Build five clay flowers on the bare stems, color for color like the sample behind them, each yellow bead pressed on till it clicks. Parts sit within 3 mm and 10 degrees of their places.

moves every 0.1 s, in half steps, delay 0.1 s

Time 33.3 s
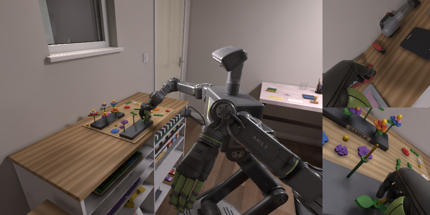C523 R475642533499600504430496572011t518529606i517565608m506543573r490541563l479539557e526593582 L518596346500600500571500570096t515512623i521394624m504394625r487393622l472396602e594587333

R501478501t499494500i499506500
R502458504t498487501i498513500r500499501l500501501
R503442508500498500500t498489501r500499501
R506428525500494500500
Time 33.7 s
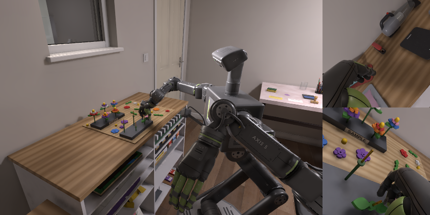C523 R475637533499600504430496572020t516522607i517571608m506543574r490541565l478539559e526592582 L518596346500600500571500570096t515512623i521394624m504394625r487393622l472396602e594587333

R511420544500492500500t500498500i500502500
R518432569499488499500
R524454588499482499500
R529480601500478500500
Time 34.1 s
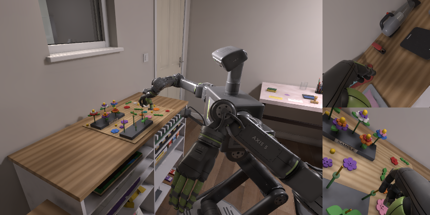C523 R477622542499600503426497567030t516516607i516578608m506543574r490540566l478539560e535587589 L518596346500600500571500570096t515512623i521394624m504394625r487393622l472396602e594587333

R529500604500478500500
R527518602499480499500
R526526601499480499500e620512522
R524534600500480500500e609514515
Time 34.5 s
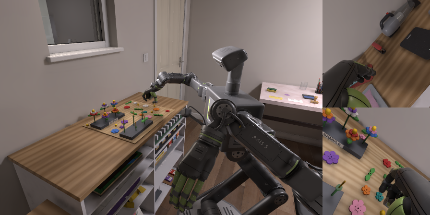C523 R483621563500600502417498555030t516516607i516578608m506543574r490540566l478539560e561589599 L518596347500600500571500570096t515512623i521394624m504394625r487393622l472396602e594587333

R523540595500480500500e599512505
R523546593499480499500e586508499 Le497500500
R523550590499482499500e572502496
R521554586500482500500e558500494
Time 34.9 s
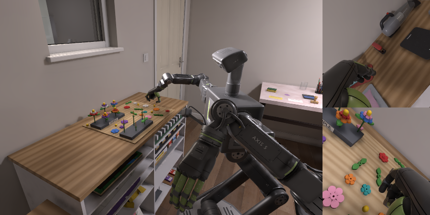C523 R488630584501600501409500542030t516516607i516578608m506543574r490540566l478539560e582591600 L518596347500600500571500570096t515512623i521394624m504394625r487393622l472396602e593588333

R519558579500484500500e545502493 Le500498500
R515556563500488500500e529504492
R511548546500490500500
R505536527
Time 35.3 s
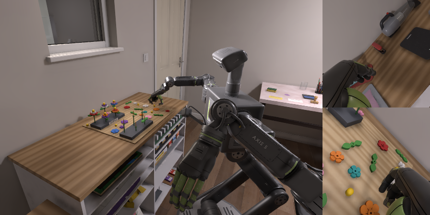C523 R493642601501600501405501531030t516516607i516578608m506543574r490540566l478539560e591591599 L518596347500600500571500570096t515512623i521394624m504394625r487393622l472396602e593587333

R503524511
R500510503
R500502500
hold
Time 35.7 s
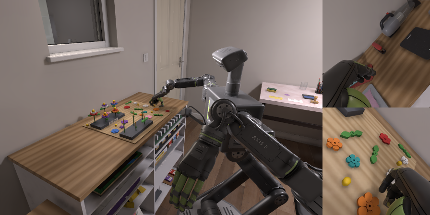C523 R494648605501600501404501529030t516516607i516578608m506543574r490540566l478539560e592591599 L518596347500600500571500570096t515512623i521394624m504394625r487393622l472396602e594587333

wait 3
R497498497
hold
R497500497500498500500
hold
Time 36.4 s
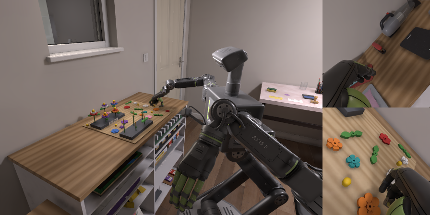C523 R493648604501600501404501529030t516516607i516578608m506543574r490540566l478539560e592591599 L518596347500600500571500570096t515512623i521394624m504394625r487393622l472396602e594587333

hold
hold
R497506500
R497516500
R499522501
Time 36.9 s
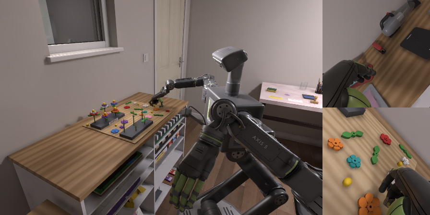C523 R493649604501600501404501528030t516516607i516578608m506543574r490540566l478539560e592591599 L518596347500600500571500570096t515512623i521394624m504394625r487393622l472396602e594587333

R500522500
R499518499
R499514499
R500510500
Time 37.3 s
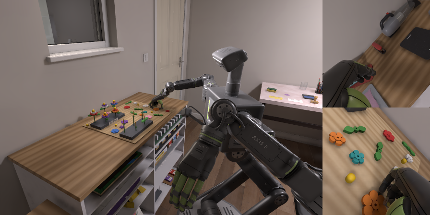C523 R493653605501600501404501528030t516516607i516578608m506543574r490540566l478539560e591591599 L518596347500600500571500570096t515512623i521394624m504394625r487393622l472396602e594587333

R500506500
hold
hold
Rt501505499i501495500
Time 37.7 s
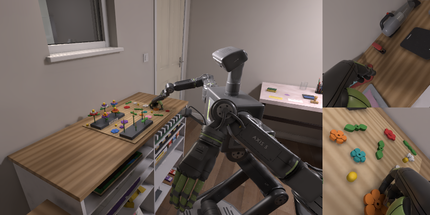C523 R493655605501600501404501528030t516516607i516578608m506543574r490540566l478539560e591591599 L518596347500600500571500570096t515512623i521394624m504394625r487393622l472396602e594587333

hold
Rt501505500i501495500
Rt500501500i500499500
Rt500503499i500496499m500500498r500500499l501500498
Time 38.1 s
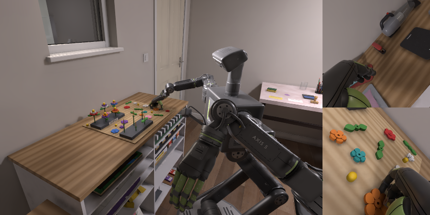C523 R493655605501600501404500528026t517519607i517575608m506543574r490540566l478539560e591591599 L518596347500600500571500570096t515512623i521394624m504394625r487393622l472396602e594587333

Rt500506498i500494498m500500497r500500497
Rm500500497l501500497
Rt500506499i501493499m500500497r500500497
Rm500500497r500500497l501500498
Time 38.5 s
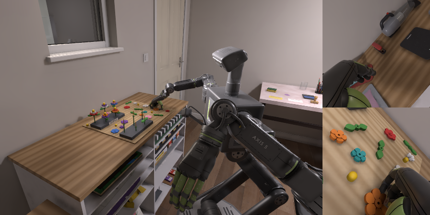C523 R493655605501600501404501528024t516520606i516575607m506543571r490540563l479539557e591591599 L518596347500600500571500570096t515512623i521394624m504394625r487393622l472396602e594587333

Rm500500497r500500497l500500498
Rm500500497r500500497l500500498
hold
R499492499m500500497r500501497l500501498
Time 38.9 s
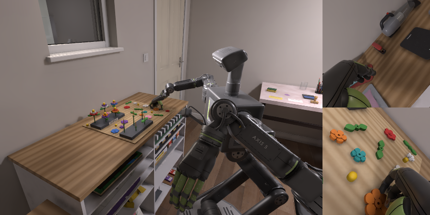C523 R493655605501600501404501528024t516520606i516575607m507543567r490540560l479539554e591591599 L518596347500600500571500570096t515512623i521394624m504394625r487393622l472396602e594587333

R498478496
R494458483500502500500
R490446466i501494498m500501498r499501499l500501498
R484438441500504500500
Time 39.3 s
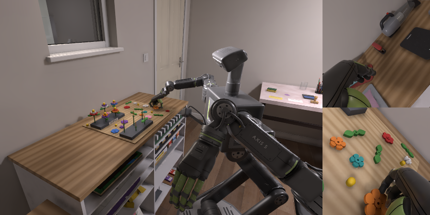C523 R493649602501600501404501529024t516520606i516575608m507543565r490541557l479541552e591591599 L518596347500600500571500570096t515512623i521394624m504394625r487393622l472396602e594587333

R478434421500506500500e476506502
R476438409499508501500m500501499r500501499e459506506
R473442403499510501500e445502506
R473450400500510500500
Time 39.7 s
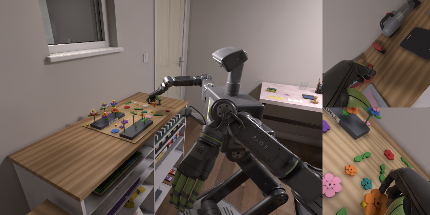C523 R488636585500600500406500534025t516520606i516574608m507545563r490542556l478541551e586591600 L518596347500600500571500570096t515512623i521394624m504394625r487393622l472396602e594587333

R471454399500508500500
R473458398500508500500
R474462396500508500500
R474470393500510500500
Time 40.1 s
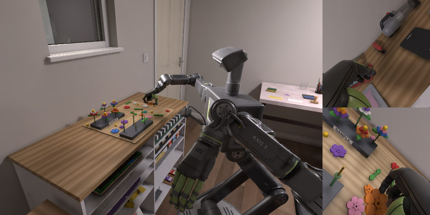C523 R482626564499600501408499540025t516520606i516574607m506545563r490542556l478541551e569590600 L518596347500600500571500570096t515512623i521394624m504394625r487393622l472396602e594587333

R473478392499510501500
R473490395499508501500e388486461
R474504402500508500500e395484454
R481524427500506500500
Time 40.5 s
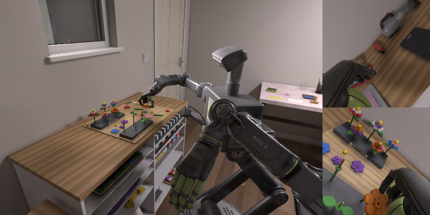C523 R477623541498600501411498546025t516520606i516574607m506545563r490542556l478541551e545588594 L518596347500600500571500570096t515512623i521394624m504394625r487393622l472396602e594587333

R489540456500504500500
R495538482
R501528496
R501514501
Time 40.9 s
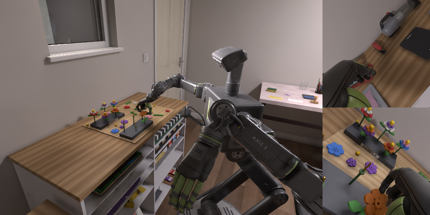C523 R474630532498600501413498549025t516520606i516574607m506545563r490542556l478541551e533588587 L518596346500600500571500570096t515512623i521394624m504394625r487393622l472396602e594587333

hold
hold
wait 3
R503498503
hold
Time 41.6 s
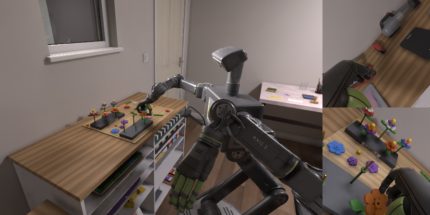C523 R474631532498600501413498548025t516520606i516574607m506545563r490542556l478541551e533589588 L518596346500600500571500570096t515512623i521394624m504394625r487393622l472396602e594587333

R503498503
hold
hold
R500502500499500501500
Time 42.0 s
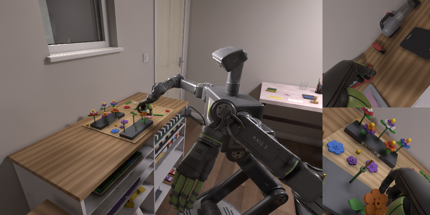C523 R474631533498600501413498548025t516520606i516574607m506545563r490542556l478541551e534589588 L518596346500600500571500570096t515512623i521394624m504394625r487393622l472396602e594587333

R500504500
R501508501
R501508501
R501508501
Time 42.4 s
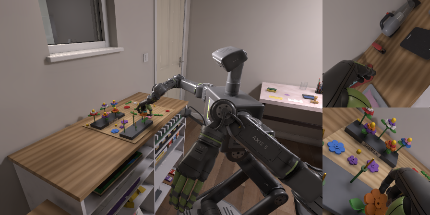C523 R474632532498600501413498548025t516520606i516574607m506545563r490542556l478541551e534589588 L518596346500600500571500570096t515512623i521394624m504394625r487393622l472396602e594587333

R500508500
hold
R501502501
hold
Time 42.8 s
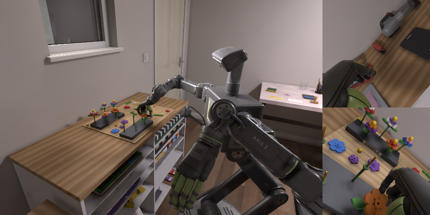C523 R474634532497600501413497548025t516520606i517574607m506545563r490542556l478541551e534590588 L518596346500600500571500570096t515512623i521394624m504394625r487393622l472396602e594587333

hold
R501506501t501507499i501493498r500501500
R501514501t501509498i501491497
R501520501
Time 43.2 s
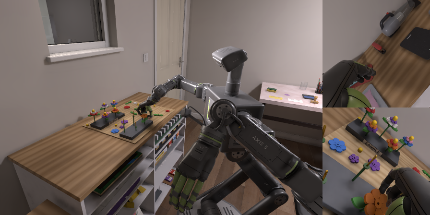C523 R475635532497600501413498548025t516520606i517574607m506545563r490543556l478541551e534590588 L518596346500600500571500570096t515512623i521394624m504394625r487393622l472396602e594587333

R500520503t501510498
R500516503i501491497
R501510501t500507499i501493498
Rt500502500i500497500
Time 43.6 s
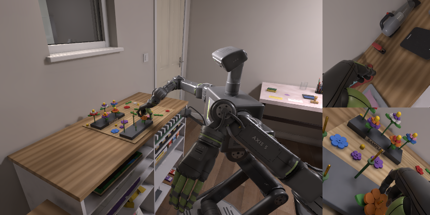C523 R474639532498600501413498548025t517520606i516574607m506545563r490543556l478541551e534591588 L518596346500600500571500570096t515512623i521394624m504394625r487393622l472396602e594587333

Rt499499500i500501500
Rt498497501i499503500
Ri500502500
Ri500501500
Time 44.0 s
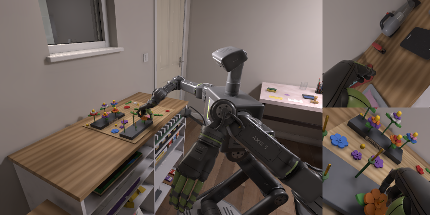C523 R475639532498600501413498548029t516517607i516577607m506545563r490543556l478541551e534592588 L518596346500600500571500570096t515512623i521394624m504394625r487393622l472396602e594587333

Rt501500500
hold
hold
Ri500501500m500499504r500499502l500499502
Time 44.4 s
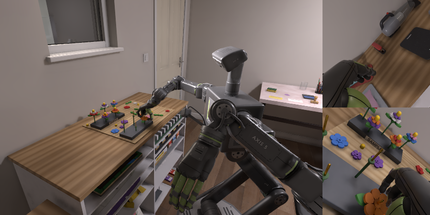C523 R475639532497600501413498548030t516517608i516577607m506545563r490543556l478541551e534592588 L518596347500600500571500570096t515512623i521394624m504394625r487393622l472396602e594587333

Rt500499499m500499506r500498506l500498505
Rm500500506r500499504l500499504
Rm500500506r500497504
Rm500499505r500498504l501499503
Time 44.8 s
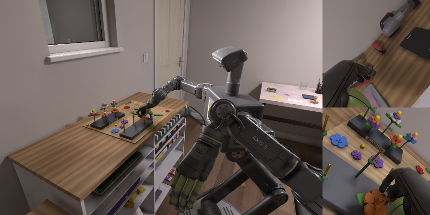C523 R475639532497600501413498548030t516516607i516578607m507544569r490541561l478540555e534592588 L518596346500600500571500570096t515512623i521394624m504394625r487393622l472396602e594587333

R500490500m500499504
R501476501t500505499i500495500r500501503l501500504
R500456506l500500502
R502440513499502499500t501505500i501495500
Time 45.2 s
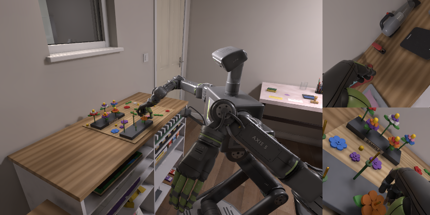C523 R475636533497600501413497548026t516519606i516575607m506543574r490540565l479539559e534591588 L518596346500600500571500570096t515512623i521394624m504394625r487393622l472396602e594587333

R505426532499506499500t500501500i500499500
R513424553500508500500t500503500i500497499m500500499r500500498l500500499
R522442579500510500500t500498500i500499500m500500501r499500500l501500500
R530466597501514499500t500502499i500495499m500500499r500500499l501500499
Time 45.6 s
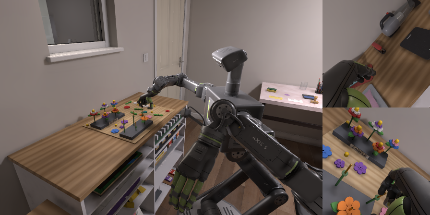C523 R476621541498600500415498552020t516522606i517571607m506543573r490540565l478539559e539587591 L518596346500600500571500570096t515512623i521394624m504394625r487393622l472396602e594587333

R536492605501516499500t500501500i500499500m500500501r500500501l500500501
R541510602500516500500t500501500i500501500
R550524596500514500500
R554532592501514499500i500502501
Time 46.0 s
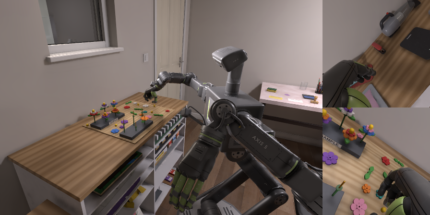C523 R484620563498600500421499562019t516523606i517570607m506543574r490540566l478539560e557588598 L518596347500600500571500570096t515512623i521394624m504394625r487393622l472396602e594587333

R559540586500516497500e602516508 Le501500501
R562544580500516497500
R565548574500514500500
R567552569501512499500
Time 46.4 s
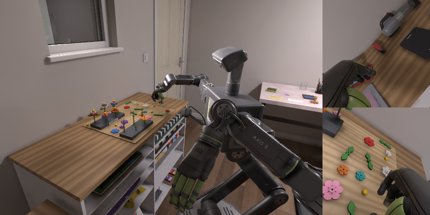C523 R499631583500600500429500571020t516523606i517572608m506543574r490540566l478539560e586592600 L518596347500600500571500570096t515512623i521394624m504394625r487393622l472396602e594587333

R570554563501512499500
R567554557500512500500e588506476 Le499500499
R558550546500510500500e570508475
R545544534500508500500
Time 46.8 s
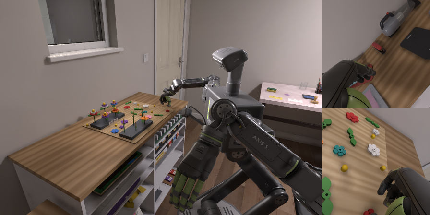C523 R512641594500600500435500576020t516523606i517572608m506543574r490540566l478539560e601592596 L518596347500600500571500570096t515512623i521394624m504394625r487393622l472396602e594587333

R528534520
R514524511501502499500
hold
R499502501
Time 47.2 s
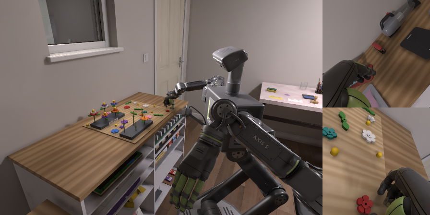C523 R518648598501600501437500578020t516523606i517572608m506543574r490540566l478539560e609592593 L518596347500600500571500570096t515512623i521394624m504394625r487393622l472396602e594587333

hold
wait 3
R496500499
hold
R496500499
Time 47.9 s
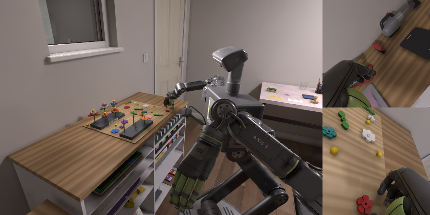C523 R518648598501600501437500578020t516523606i517572608m506543574r490540566l478539560e609592593 L518596347500600500571500570096t515512623i521394624m504394625r487393622l472396602e594587333

hold
hold
hold
R499506499
R499516499500502500500
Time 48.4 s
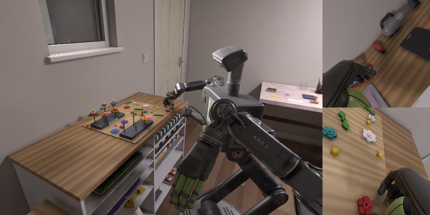C523 R518648598501600501437500578020t516523606i517572608m506543574r490540566l478539560e608592593 L518596347500600500571500570096t515512623i521394624m504394625r487393622l472396602e594587333

R500522500
R500524500
R499520499
R497514500
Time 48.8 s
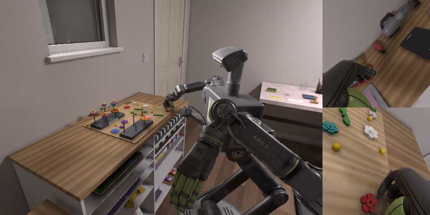C523 R518653598501600501438500578020t516523606i517572608m506543574r490540566l478539560e608592594 L518596347500600500571500570096t515512623i521394624m504394625r487393622l472396602e594587333

R497510500
R499506499
R500502500499500499500
R500502500
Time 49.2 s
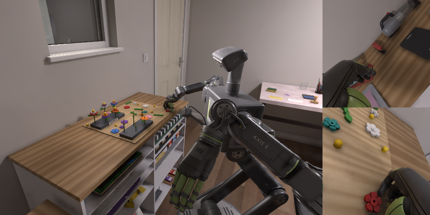C523 R518655598500600501438499578020t516523606i517572607m506543574r490540566l478539560e607592594 L518596347500600500571500570096t515512623i521394624m504394625r487393622l472396602e594587333

hold
Rt501505500i500495500
hold
Ri500495500
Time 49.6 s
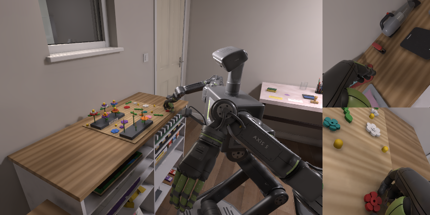C523 R518655598501600500438500578019t517524606i517571607m506543574r490540566l478539560e607592594 L518596347500600500571500570096t515512623i521394624m504394625r487393622l472396602e594587333

Ri500496500
Rt500498500i500500501
Rt500499500i500499500m500500499l501500499
Rt500502499i501497499m500500497r500500497l501500498
Rt500506498i501494498l501500497
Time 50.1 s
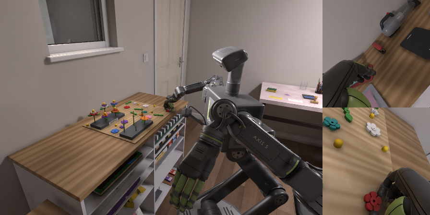C523 R518655598501600500438500578014t517526606i517567607m507543574r490540566l479539560e607592594 L518596347500600500571500570096t515512623i521394624m504394625r487393622l472396602e594587333

Rm500500497r500500497
Rt501505499i501494499m500500497r500500497l501500497
Rt500503500i500496500m500500497r500500497
Ri500497500m500500497r500500497l500500498
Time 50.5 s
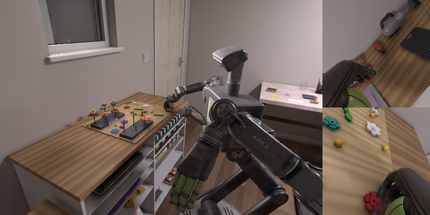C523 R518655598501600500438500578012t517528606i518565607m507543570r490540561l479539556e607592594 L518596347500600500571500570096t515512623i521394624m504394625r487393622l472396602e594587333

Rt500503499i500496499m500500497r500500497l500501498
R497500500t501504498i501495498m500500497
R497492500i501494498m500500497r500501498l500501498
R494482500t500505498
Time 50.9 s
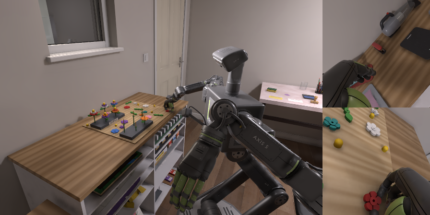C523 R518655598501600500438500578011t518528606i518565607m507544566r490540558l479540553e607592594 L518596347500600500571500570096t515512623i521394624m504394625r487393622l472396602e594587333

R479466494500502500500t500502499i501496499m500501498l500501499
R459454486t499501499i500497499m500501499r499502499e458508515
R437448477500504500500m500501501r499501500l500501501
R420446469500506500500m500500502r500501501l500500501
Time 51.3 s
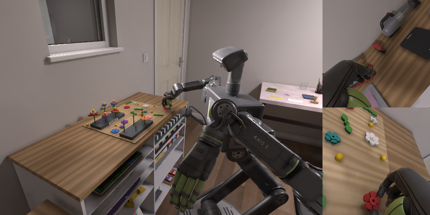C523 R512647596501600500439500579012t518528606i517565608m507544564r490542557l479541552e603592596 L518596347500600500571500570096t515512623i521394624m504394625r487393622l472396602e594587333

R412444459500508500500m500500502r500500502l500500501
R414444452500508500500
R417448442501508501500
R423450436501508501500
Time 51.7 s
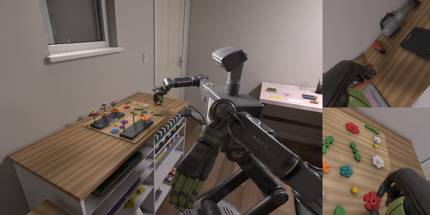C523 R494635587501600500443500582012t517528606i517565608m507545566r490542559l478541553e580591600 L518596347500600500571500570096t515512623i521394624m504394625r487393622l472396602e594587333

R431452427500510500500
R439454418500510500500
R449458408500510500500
R460464402500510500500i501496498m500499501l501499501e394474458
